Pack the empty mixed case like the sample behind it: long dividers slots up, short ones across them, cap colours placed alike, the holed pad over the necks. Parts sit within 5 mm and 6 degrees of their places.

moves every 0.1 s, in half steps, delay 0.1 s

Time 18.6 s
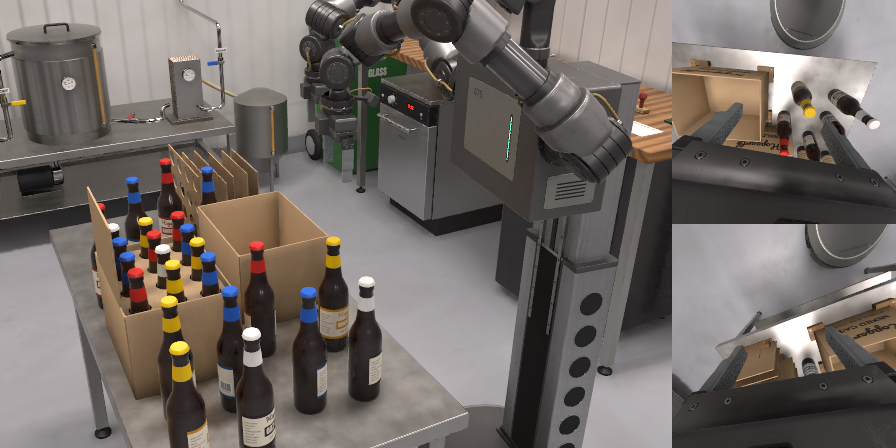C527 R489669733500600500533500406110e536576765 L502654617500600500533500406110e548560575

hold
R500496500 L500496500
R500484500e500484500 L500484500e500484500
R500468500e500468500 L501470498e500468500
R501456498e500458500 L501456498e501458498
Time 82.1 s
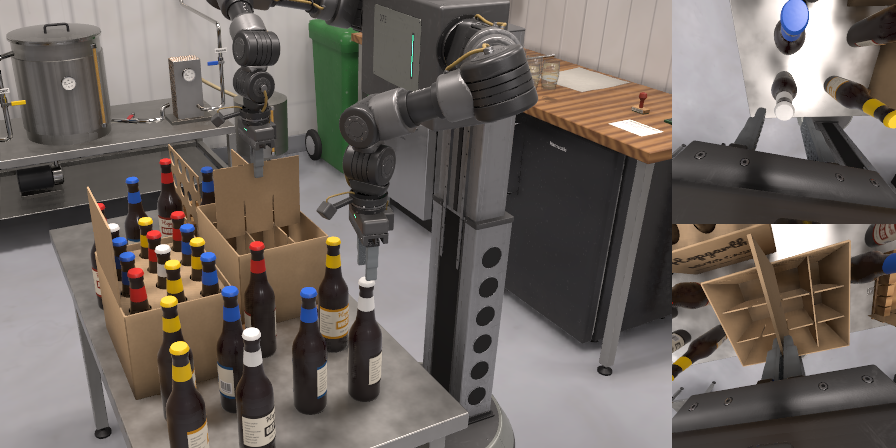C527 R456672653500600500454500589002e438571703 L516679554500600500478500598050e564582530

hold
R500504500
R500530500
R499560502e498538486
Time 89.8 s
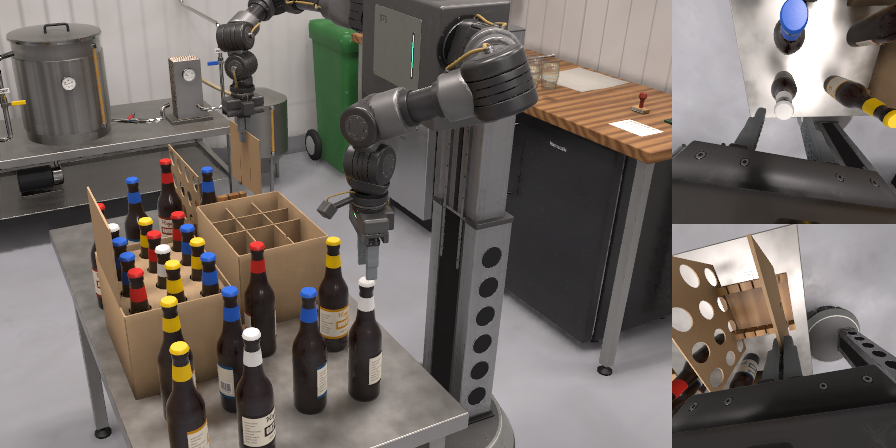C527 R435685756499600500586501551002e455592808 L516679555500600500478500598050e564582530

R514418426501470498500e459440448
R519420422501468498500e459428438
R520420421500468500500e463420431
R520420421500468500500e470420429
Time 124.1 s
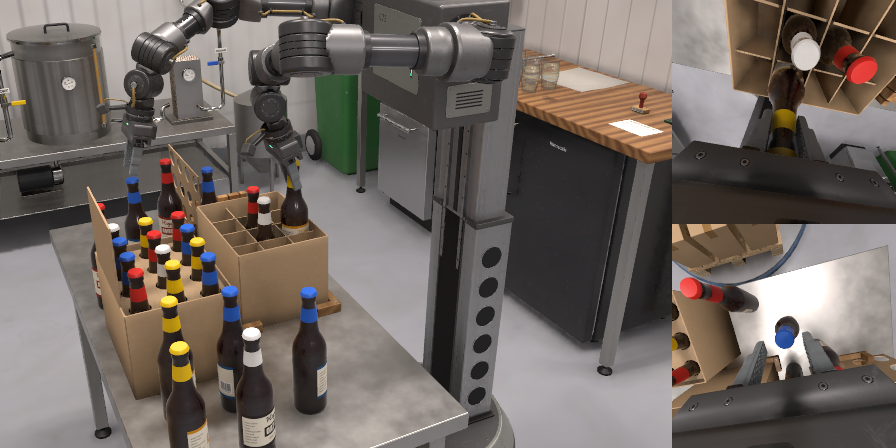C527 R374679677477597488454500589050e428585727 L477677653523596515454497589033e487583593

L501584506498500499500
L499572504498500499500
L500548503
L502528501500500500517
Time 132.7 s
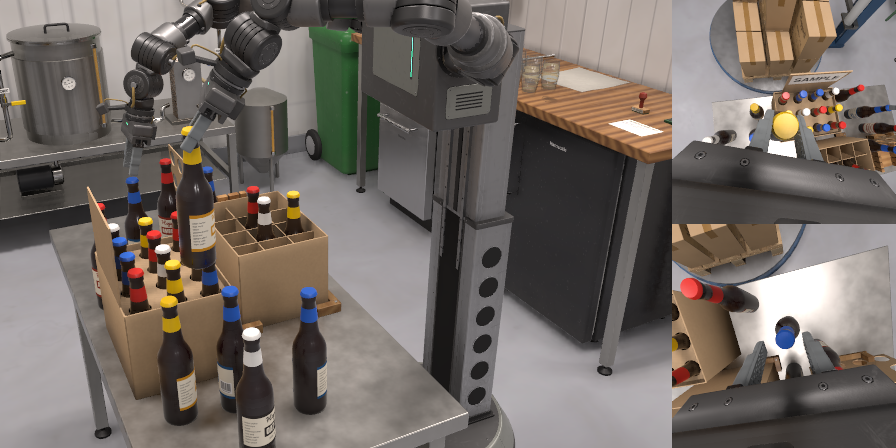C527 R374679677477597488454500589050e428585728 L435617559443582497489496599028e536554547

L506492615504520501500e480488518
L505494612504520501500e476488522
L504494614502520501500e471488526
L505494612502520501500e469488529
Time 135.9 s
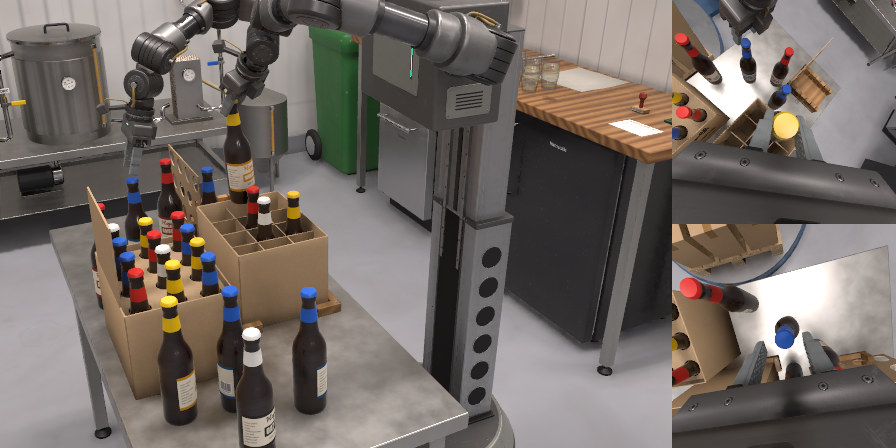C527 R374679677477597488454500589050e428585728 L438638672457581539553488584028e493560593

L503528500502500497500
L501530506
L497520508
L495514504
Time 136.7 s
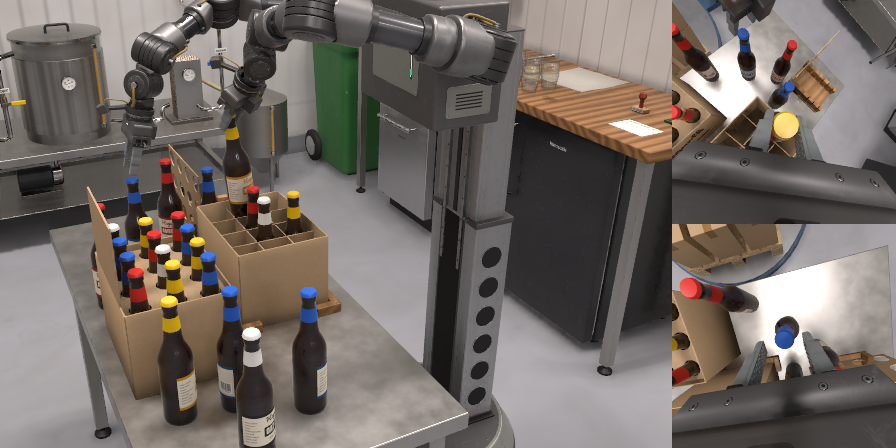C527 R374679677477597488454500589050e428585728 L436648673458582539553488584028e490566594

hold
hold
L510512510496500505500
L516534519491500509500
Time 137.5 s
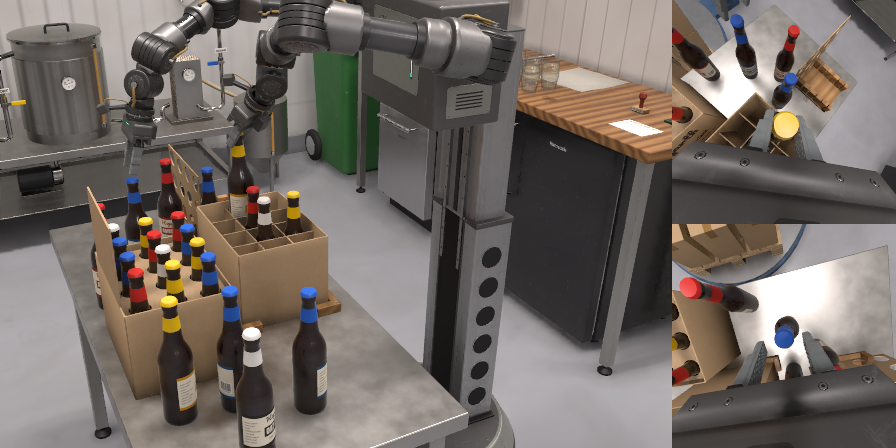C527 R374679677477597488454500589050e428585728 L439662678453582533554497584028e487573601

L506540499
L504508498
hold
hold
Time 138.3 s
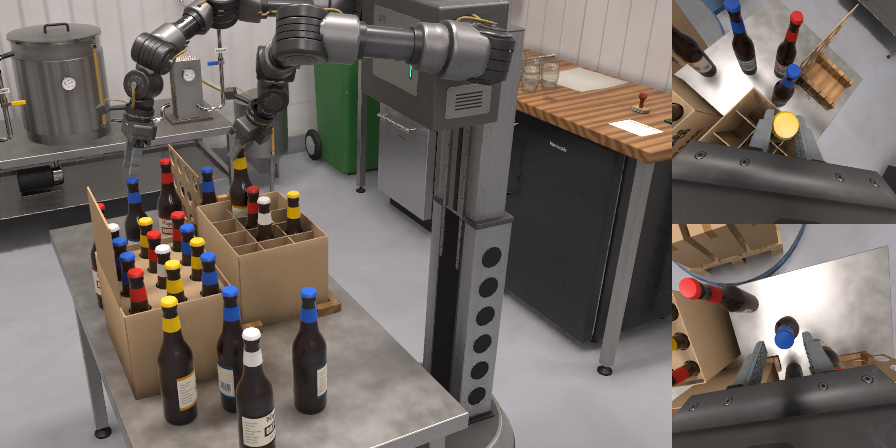C527 R374679677477597488454500589050e428586728 L440667678453582533554497584028e485579602

L520484510
L509492504
L502502501
L500510500
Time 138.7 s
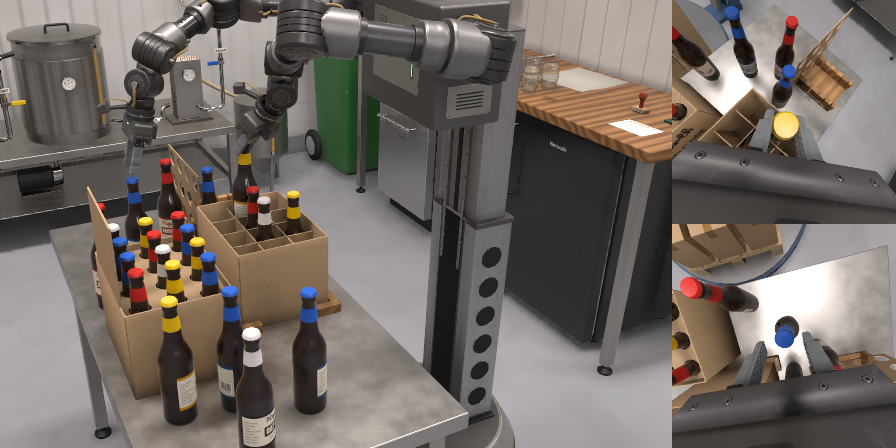C527 R374678677477597488454500589050e428585728 L443666679450581531554500584028e485577604

L501514498
L503512500
L504506501
hold
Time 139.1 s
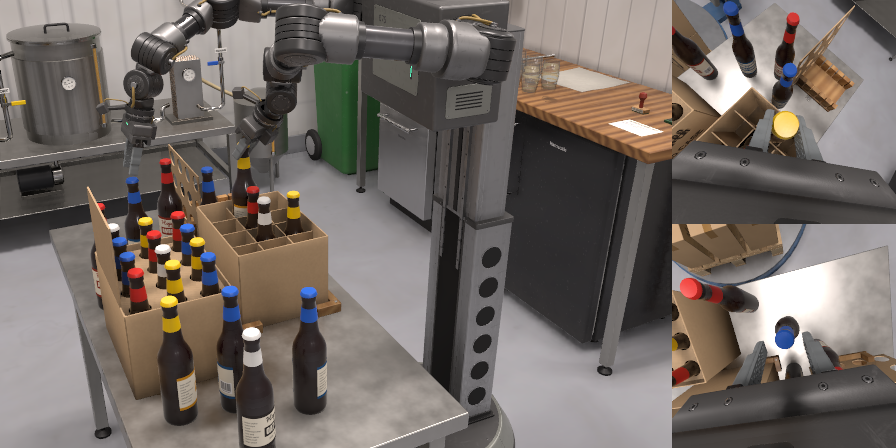C527 R374679677477597488454500589050e428585728 L442668679450580532553500585028e485579604

L503506500
hold
hold
L503496500
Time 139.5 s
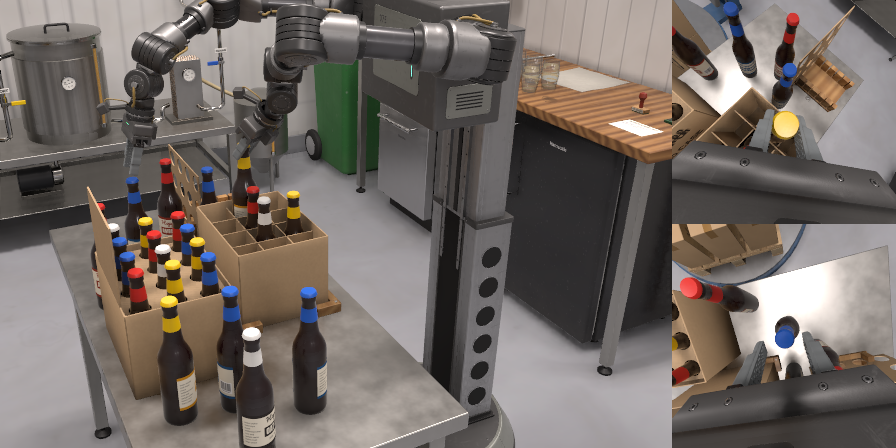C527 R374679677477597488454500589050e428585728 L442668679449580532553500585028e485579604

L504486501
L504480501499500502500
L506478502
L506486502500500503500
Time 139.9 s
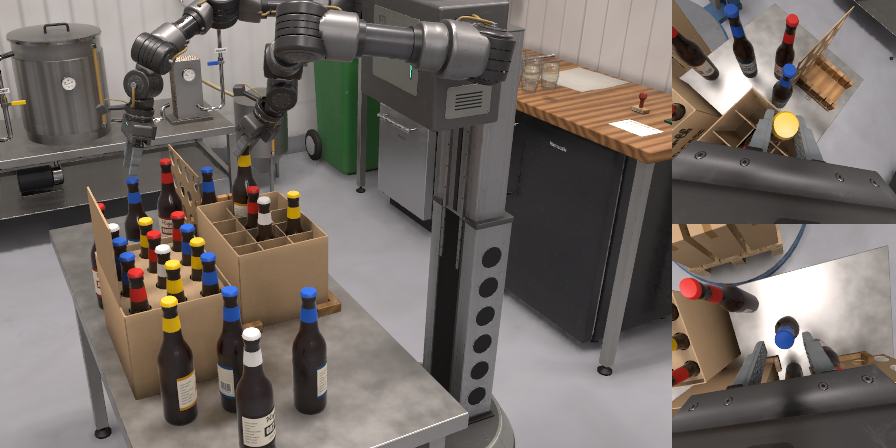C527 R374679677477597488454500589050e428585728 L443666679450580531554501584028e485578604

L504494501
L503502500
L501508498
L500512500
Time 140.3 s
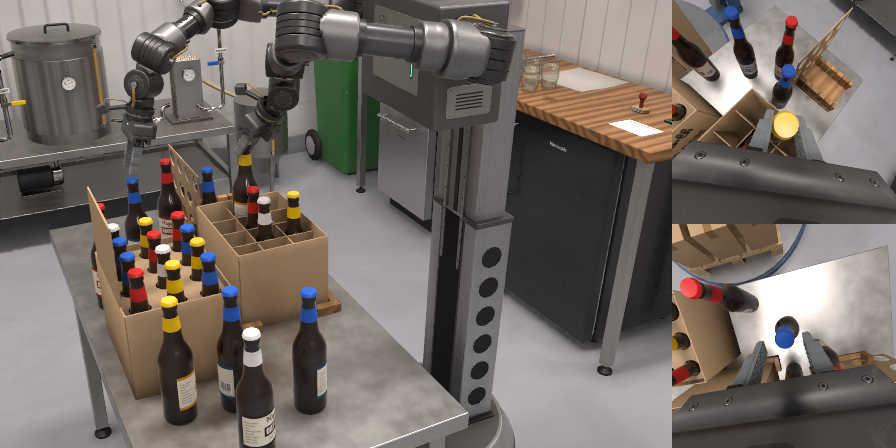C527 R374679677477597488454500589050e428585728 L443667679449580531554501584028e485577604

L502514501
L503508500
hold
hold
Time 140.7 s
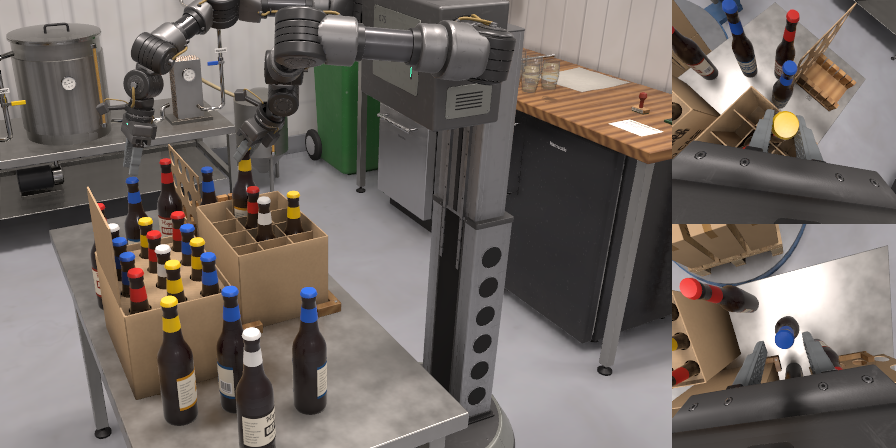C527 R374679677477597488454500589050e428585728 L443670679449580531554501584028e485580604

hold
R501516498 L494534495501500496500e496524502
R501538498 L484572491501500491500e495556496
R500568500 L487586493
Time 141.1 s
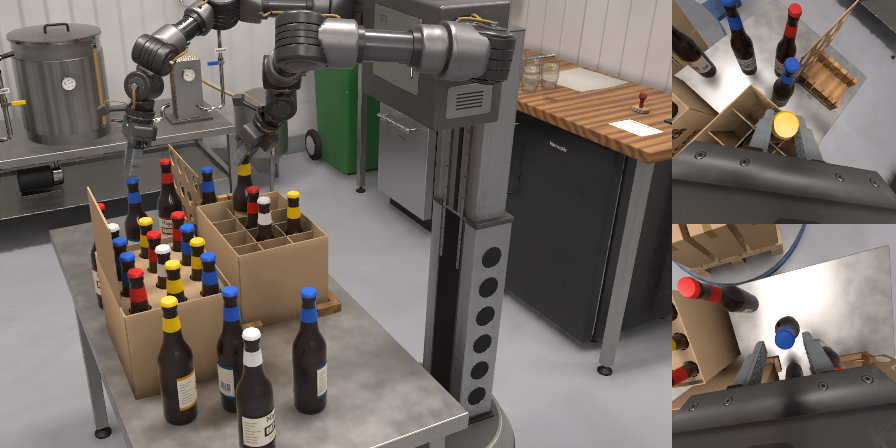C527 R374681677477597488454500589050e428586727 L442675679451581532554499584028e484582604

R498582499 L497574498
R502572501 L506550502
R502546501499500502460 L506528502500500500522
R504524501499500502460
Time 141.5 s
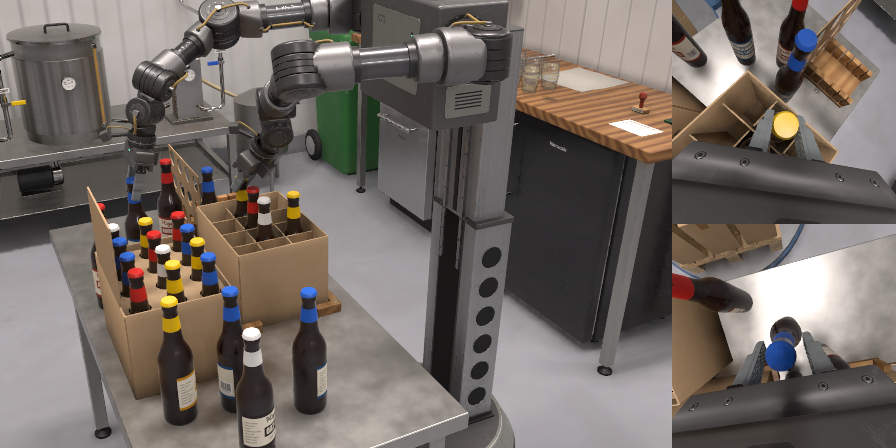C527 R374697677478597488454500589050e428597724 L440690679452582532554498584028e484596605

R503508500500500500460 L504498498
R501502498500500500461
L500496497
L500480500
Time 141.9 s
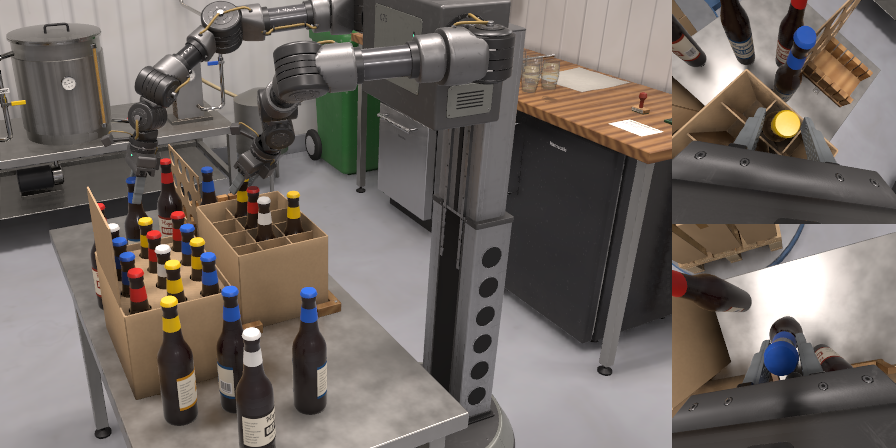C527 R374699677477597488454500589033e429600723 L441690679452582532554498584050e484597605

L500460500
L499442494
R500498500 L497436480498498499500
R500480500 L494454454498492499500
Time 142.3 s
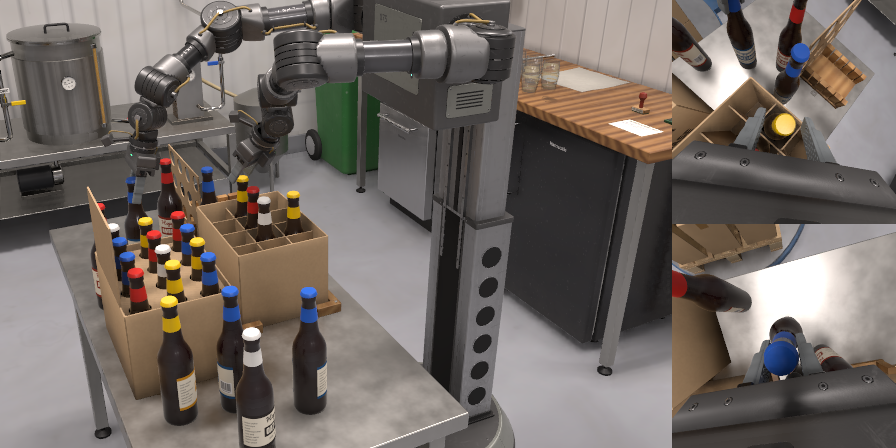C527 R374699677477597488454500589033e429600723 L441680678452582532553498585050e484591604

R501454498 L491482427500488497500
R501416496 L489496406500486497500
R508386496 L489498393497484498500
R521378495 L491498390497482498500
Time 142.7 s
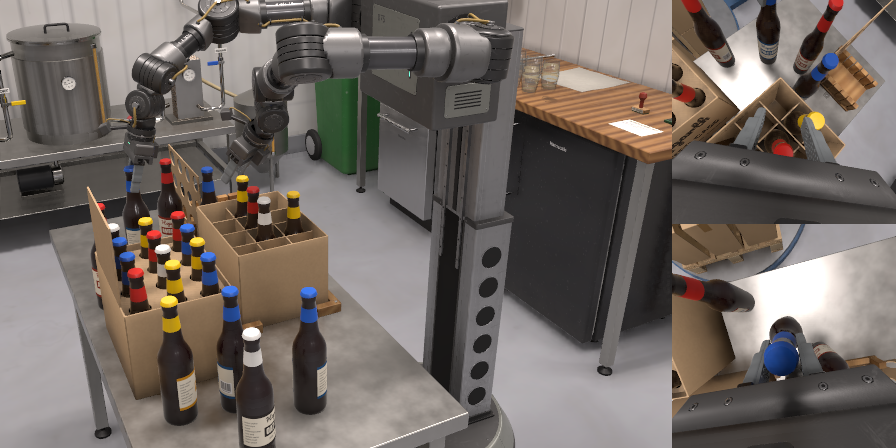C527 R374688677478597488454500589033e428594725 L438676661451583527545498589050e487585593

R533382489497500500500 L490498391498482496500
R544392487 L489500393498484496500
R553398481497500498500 L485500391498484496500e535492439
R562404479497500498500 L486500389500482497500e535488444
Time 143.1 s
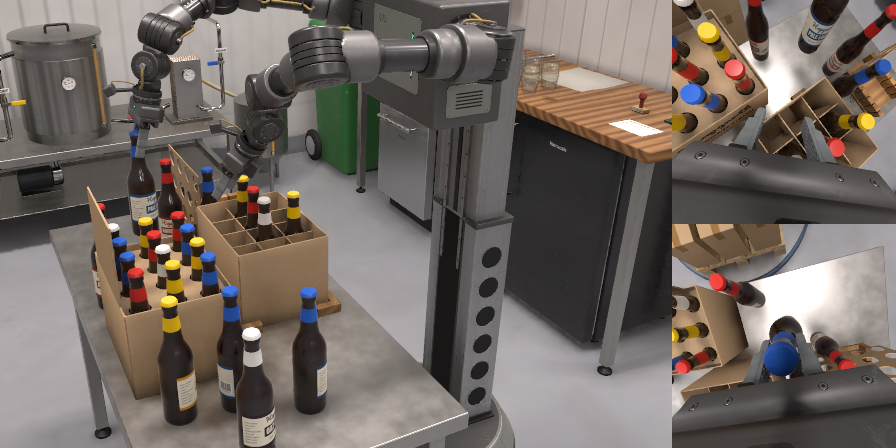C527 R382665675477597487454501589033e428577732 L435676637451585519534499594050e494584579

R569408476e515436516 L490500391500482497500
R575412475496500499500e516436512 L490498391498482496500
R582420473 L489498393498484496500
R591440470495500496500 L490500394498484496500
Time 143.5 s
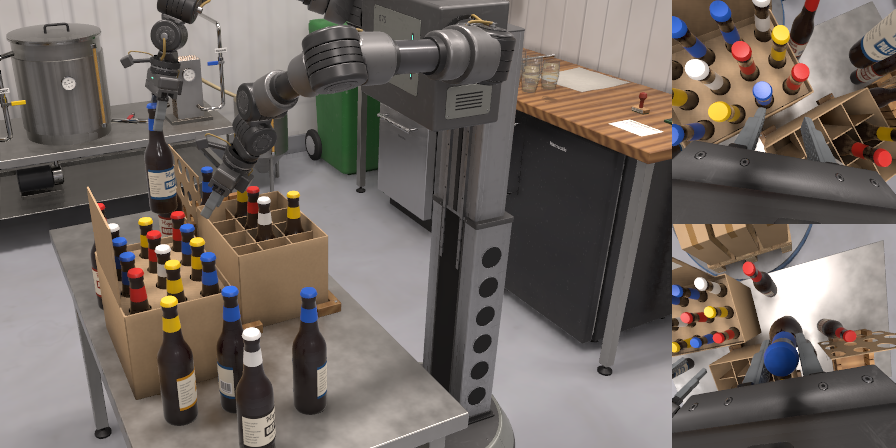C527 R396647670478597485454503589033e431564735 L432676613451586512521498598050e501582567

R597460469495500496500 L489500393498482496500
R602480468495500496500 L488500390498482496500
R601490467494500498500 L489500393500484497500
R591494470 L489500393500484497500
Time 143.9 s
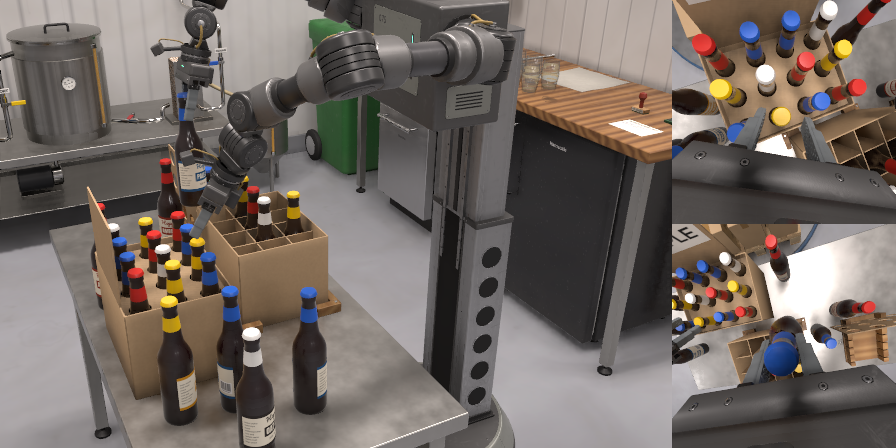C527 R416641663480596482454507589033e434558735 L430677590453588505508499600050e507583559

R576494476497500498500 L488498390500482497500e523516475
R557496482497500498500 L488498390498482496500e516520482
R541502488 L489500393498482496500e510512490
R525512493 L487500395500482497500
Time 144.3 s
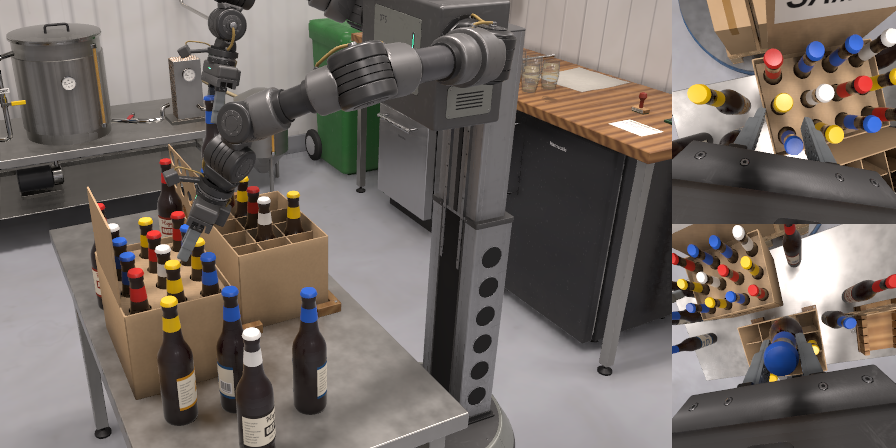C527 R431641658481596480454510588033e434557731 L427677566455589499495499600050e512586554

R511520498e499508492 L486498393500482497500
R504516501e498508496 L488498397500484497500
R503508500e498506499 L491500407500486497500
Re499502502 L494504436498490499500
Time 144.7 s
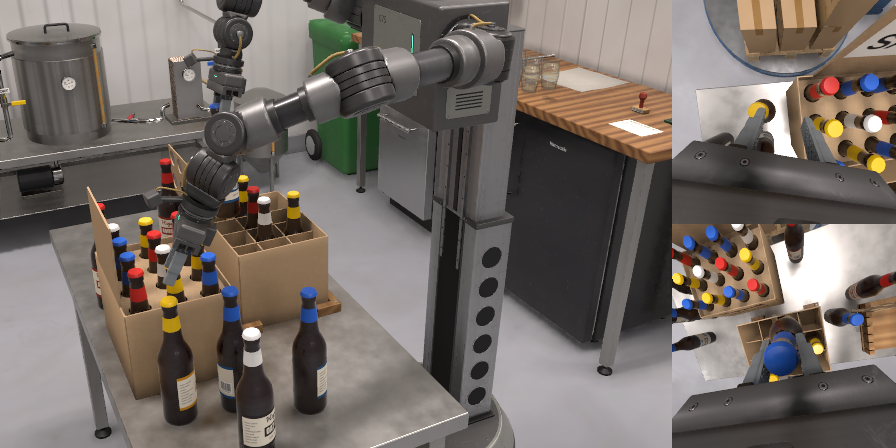C527 R433645658481596480454510588033e434559728 L424677543458590494483499599050e512588555

L497506463498494499500
L500504483498496499500
L501502491
R503494502
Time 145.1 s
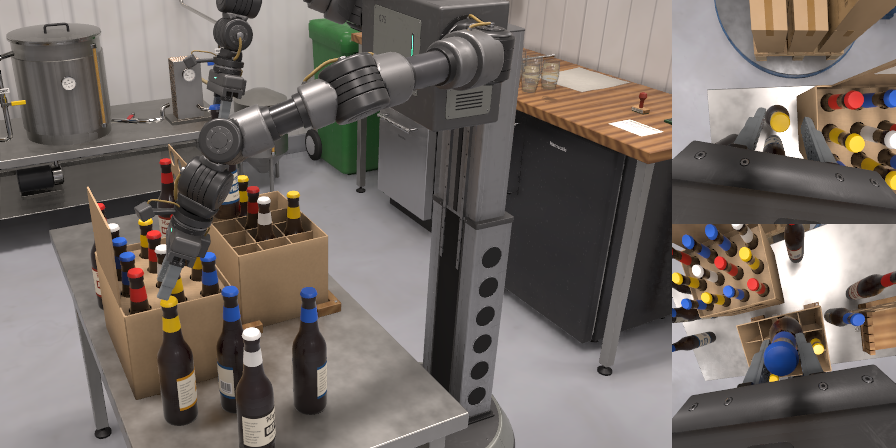C527 R433646658481596480454510588033e434559728 L424678536459591492479500598050e509592557

hold
hold
R503494500497500500500
hold
R502502501
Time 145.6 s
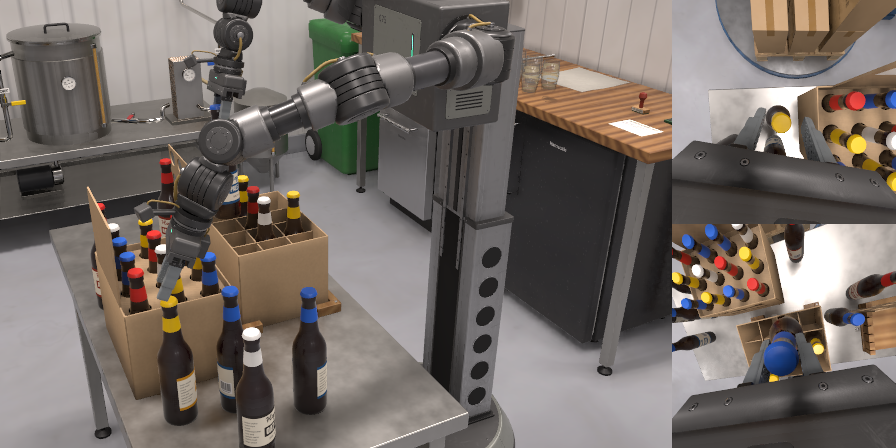C527 R433646658481596479454510588033e434559728 L424678535459591491479500598050e509592557

R500516500500500500500
R498526499
R495524496
R494516498
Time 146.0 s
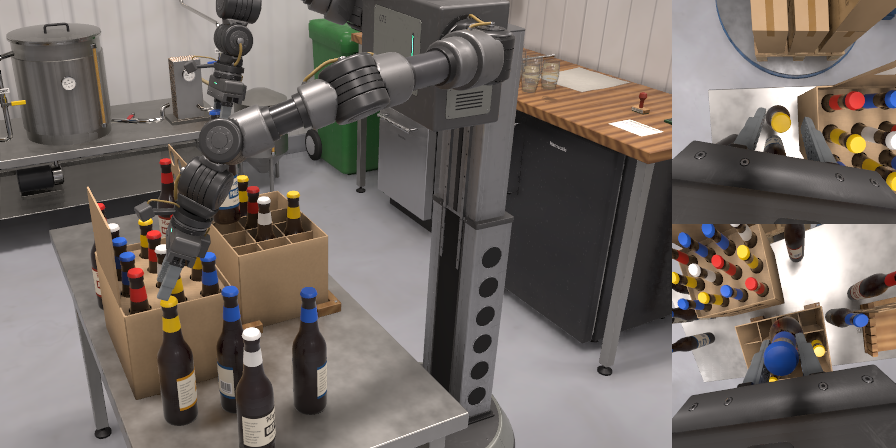C527 R433650657481596479454510588033e433562727 L424678535459591491479500598050e509592557

R495508504500500500500
R498506506 L502498501
R503508502
R507516493502500504500e503504475
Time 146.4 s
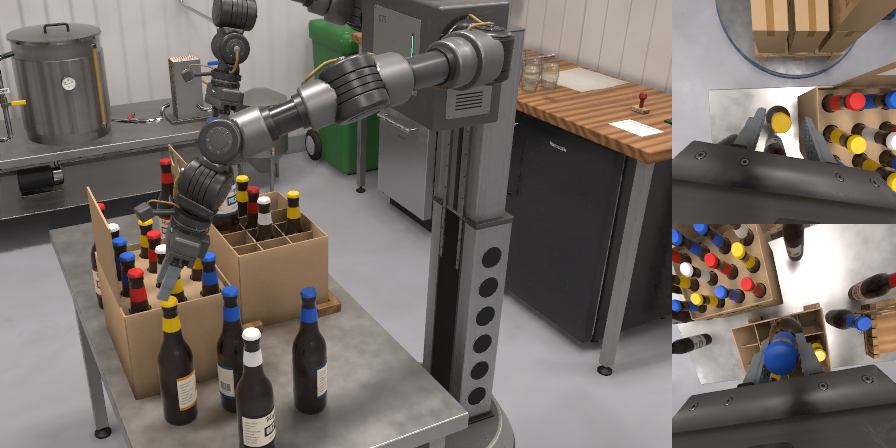C527 R431653657482596480454510588033e432565727 L423678535459591491479500598050e509592557

R512530487508500506500e508510449
R515544483510500507500e505522445
R512558487507500507500e502536452
R507566493e500546463
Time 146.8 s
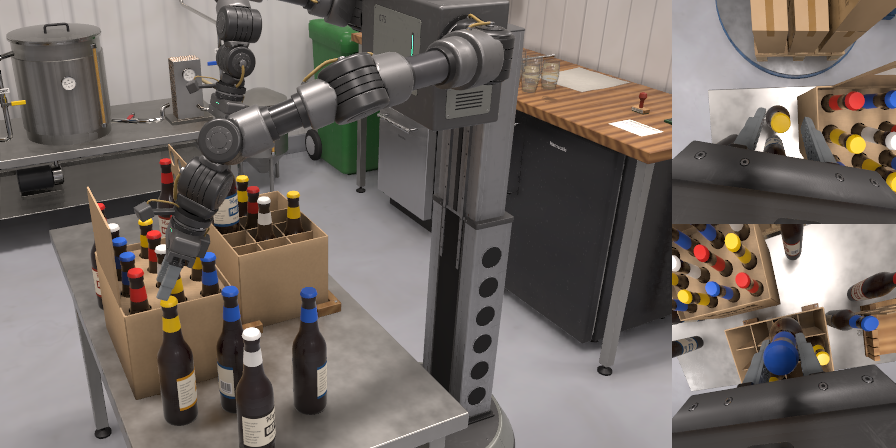C527 R433661655478596484454504589033e433569719 L423678535459591491479500598050e509592557

R506570499502500501500e497552473
R503554502e498540482
R503522502e499518494
R502498501499500502500
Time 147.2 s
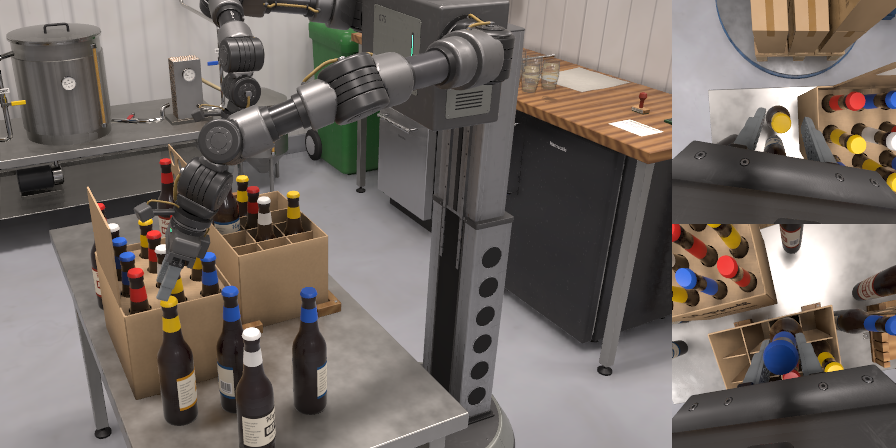C527 R434676654476596487454501589033e432579712 L423678535459591491479500598050e509592557

hold
hold
R504532498 L502514501
R504572495502500501500 L502532501
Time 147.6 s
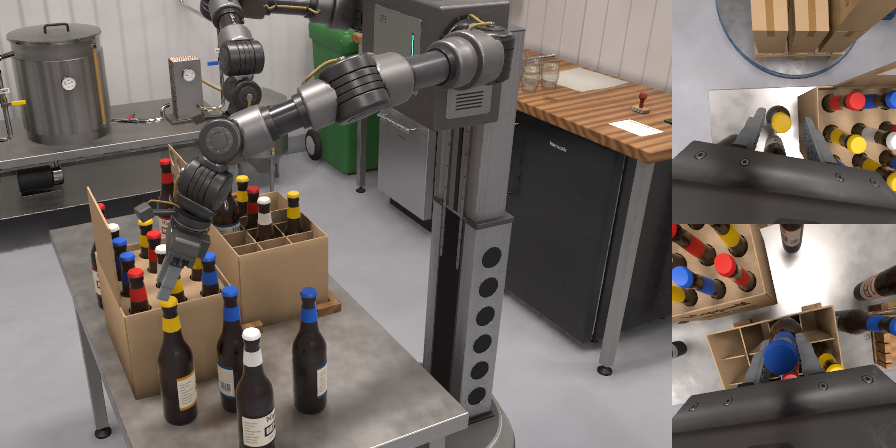C527 R434677654476596486454501589033e432580713 L424678535459591491479500598050e509592557

R504586495 L500554500
R503574492502500501500e505552476 L500564497
R504548495 L503558500
R503526500502500501517 L503538502499500502460
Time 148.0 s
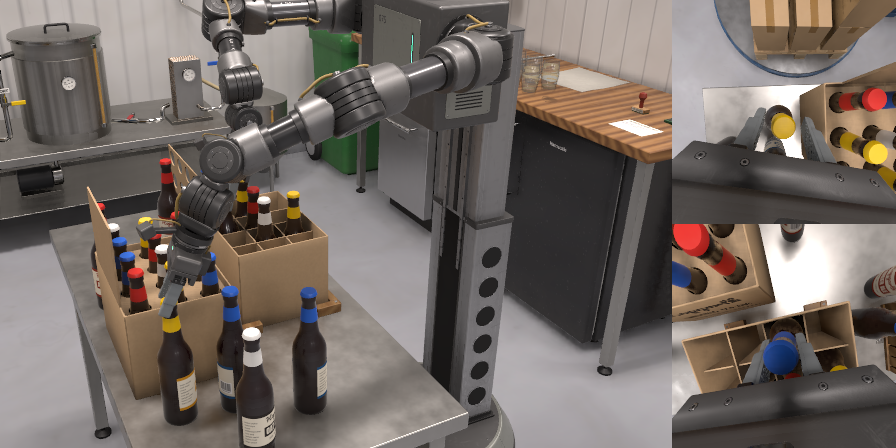C527 R435694653476596487454500589033e433592708 L423689535459591491479500598050e507600559

L503518502499500502460
R502496504500500500500 L502508501500500500460
L500502500500500500460
R500498500 L498502499500500500469
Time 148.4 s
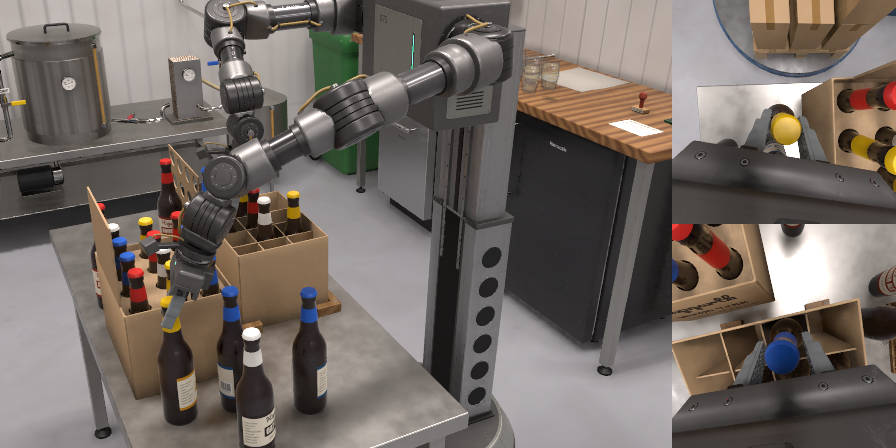C527 R435697652475596488454499589050e433595707 L424694535459591491479500598032e506604561

R500480500
R500456500
R499428502
R497410508501500498500 L500498500
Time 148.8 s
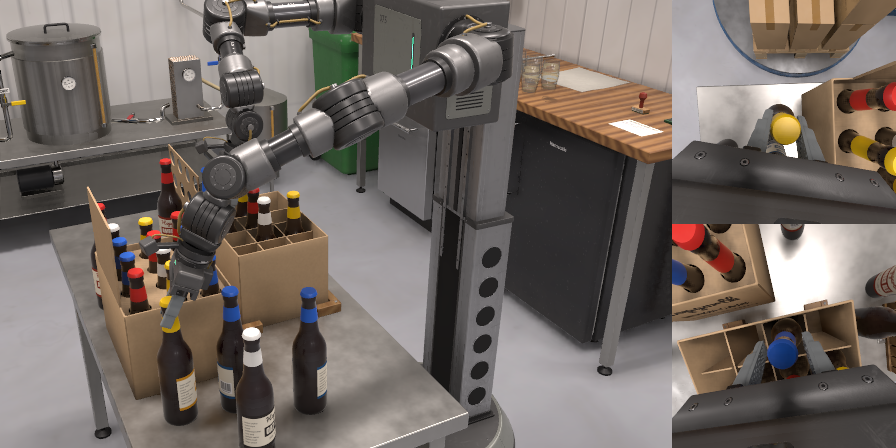C527 R435692653475596488454499589050e433591708 L424694535459591491479500598031e506604561

R488424526504500495500 L500480500
R481454550504500491500e490458552 L500454500
R472480576505500486500e484474577 L497414500
R467492597507500483500 L500384503
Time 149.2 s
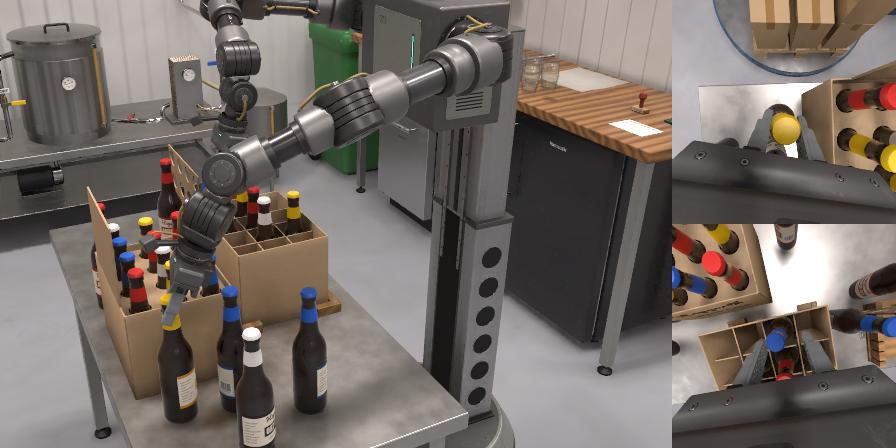C527 R432677658479597490454499589050e431579716 L424691535459591491479500598031e507601559

R464498607507500483500 L501372506
R463500606507500483500 L501376506
R465500600509500484500 L500382503
R467500590509500484500 L503384500
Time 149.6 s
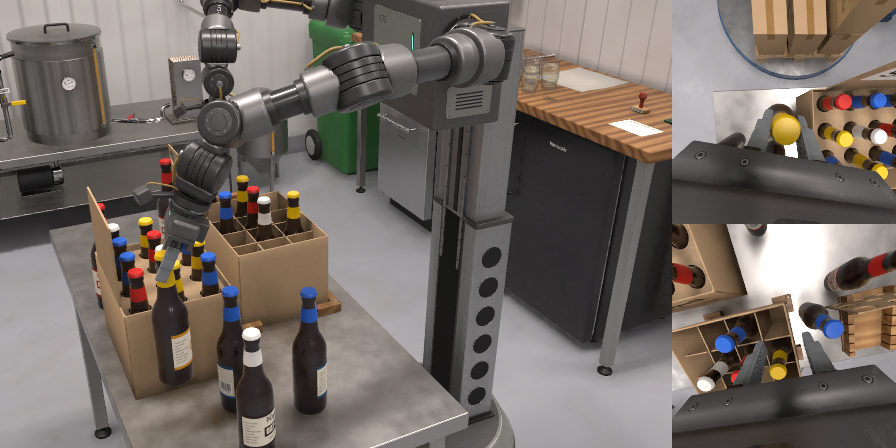C527 R424676679491599495454500589050e428578736 L424667536459591491479500598031e510585556

R476506564505500489500 L505384506
R487512538504500495500 L509384519500502500500
R496510522502500497500 L514386535499504502500
R498506513e500498503 L522392545497506500500
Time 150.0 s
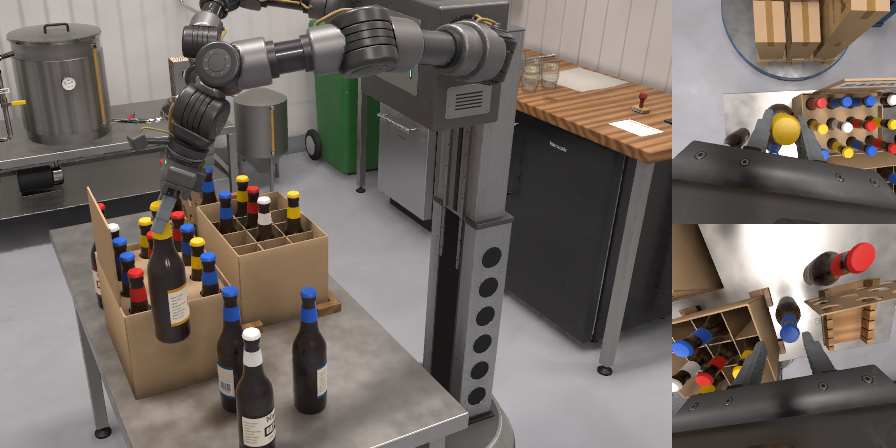C527 R418678693499600499454500589050e428579747 L424644537459591491479500598031e514570556

L528402557497508500500e531428505
L531414569497510500500e534434505
L536442583497514500500e534450497
L541468596497516500500e531464495
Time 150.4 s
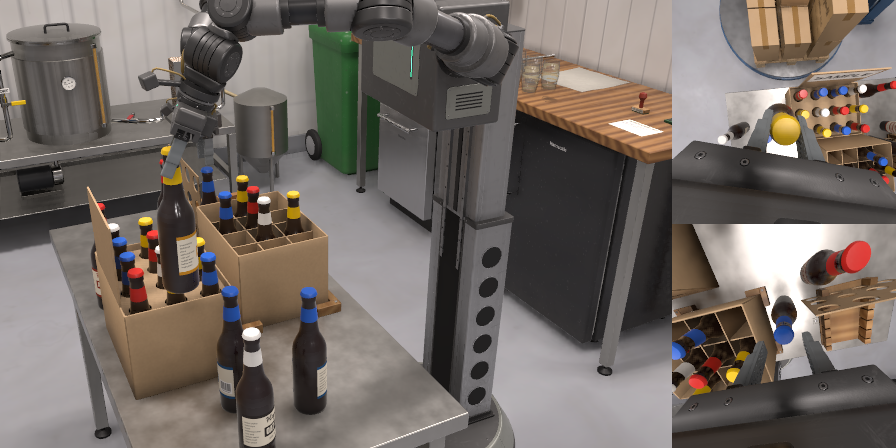C527 R418679695500600500454500589050e428579747 L429624548459591492485502599031e520555557

L545488604498516499500e525474496
L545492604497514500500e517478500
L545494604496514499500e511478505
L545494604496516499500e503478512
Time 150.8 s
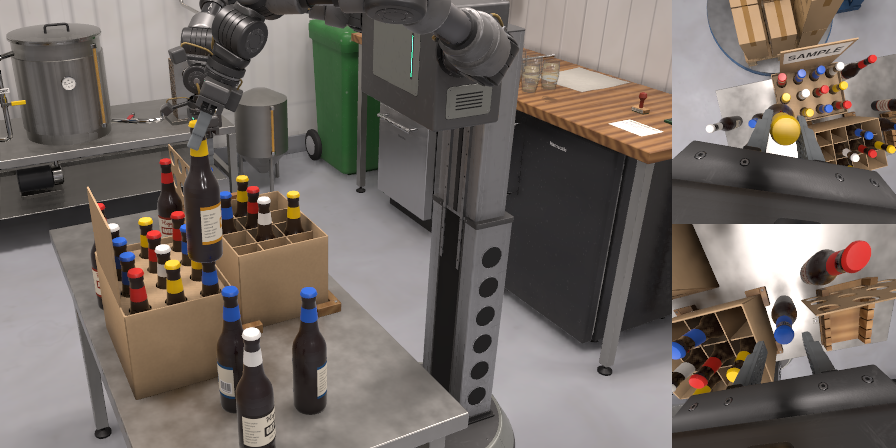C527 R418679695500600500454500589050e428579747 L438621569458590494496505600031e526549556

L546496607497516500500e497478518
L545494602497514500500e494476523
L545496604496516499500e488474531
L545496602496516499500e482474539
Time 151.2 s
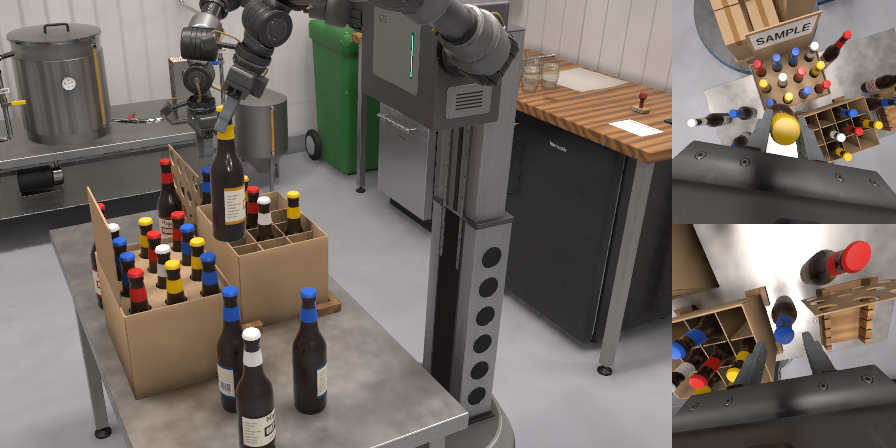C527 R418679695500600500454500589050e428579747 L447620592457590496507508599031e526545560

L544494603494514501500e478472544
L545494602496514502500e478470551
L545494602497516500500e476470557
L544498596496514499500e474472560
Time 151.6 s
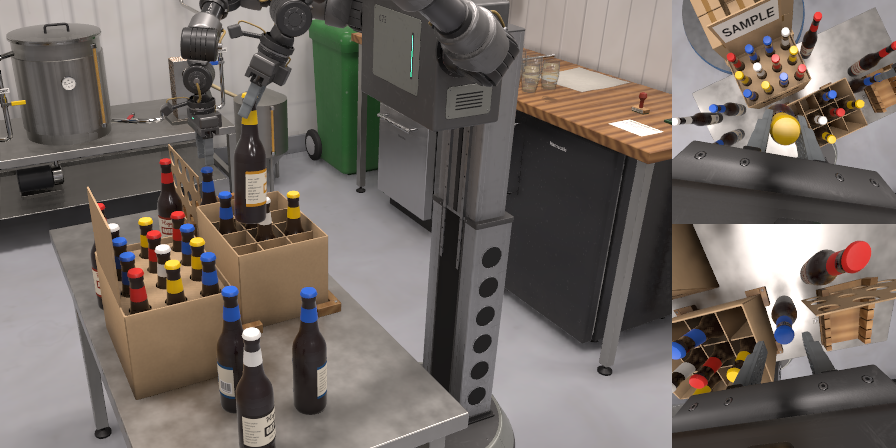C527 R418679695500600500454500589050e428579747 L457621614456590498518511598031e521539569

L538512584494512501500e468482561
L531532569496510502500e462498556
L523560554497508500500e450520548
L519582538498506499500e442540542
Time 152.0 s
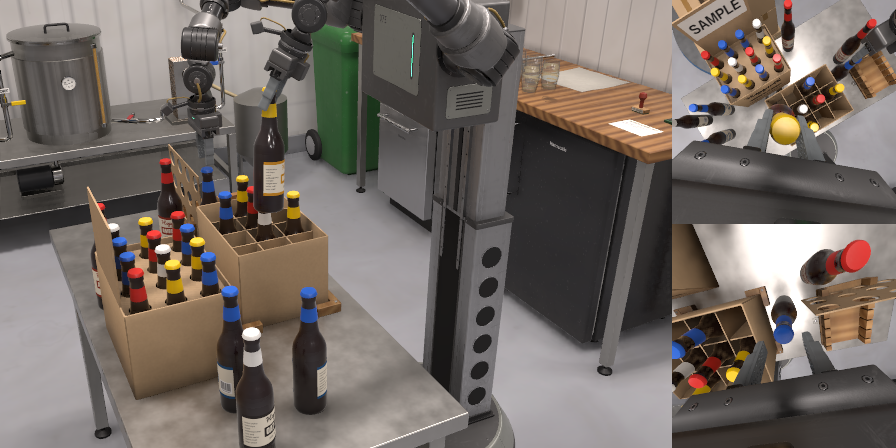C527 R418679695500600500454500589050e428579747 L464624632456590499527514595031e514536581

L512572521500504500500e454542529
L506548509e472530519
L504522501
L506506499497500500500
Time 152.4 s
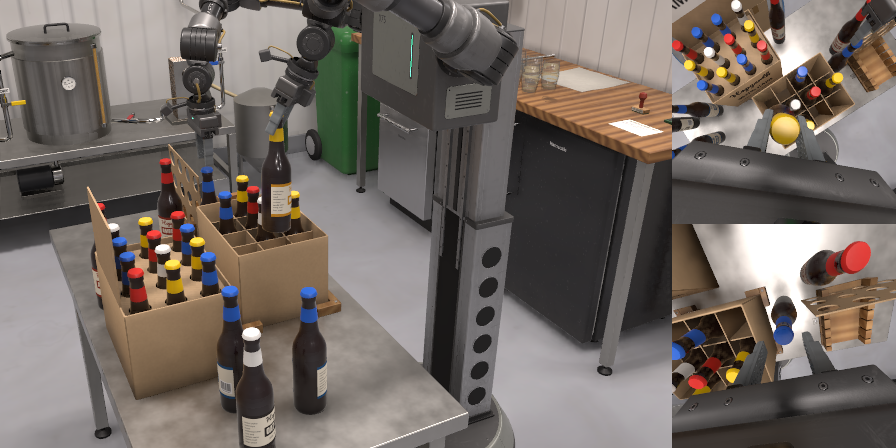C527 R418679695500600500454500589050e428579747 L466640638456590501530513595031e504544587

L504498501
hold
hold
hold
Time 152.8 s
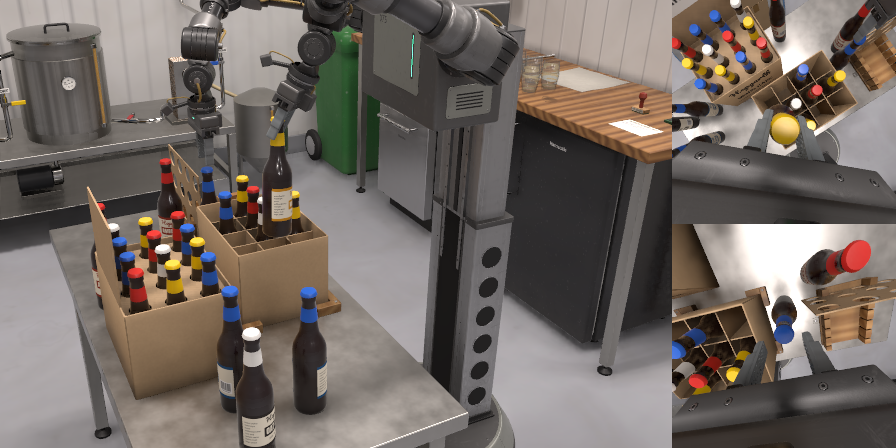C527 R418679695500600500454500589050e428579747 L467642638456590500530514594031e503545588

hold
hold
R504498501 L504494501
hold
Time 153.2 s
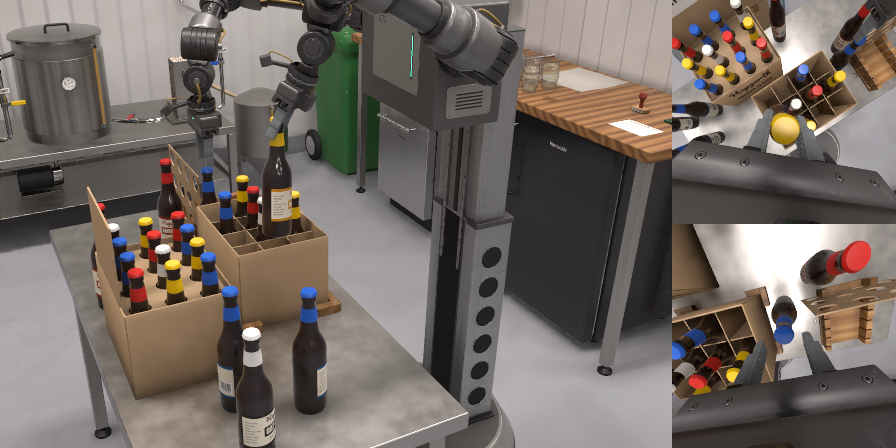C527 R418679695500600500454500589050e428579747 L467642638456590500530514594031e503545587

hold
hold
L503508500
L507522497496500502500
L507526493
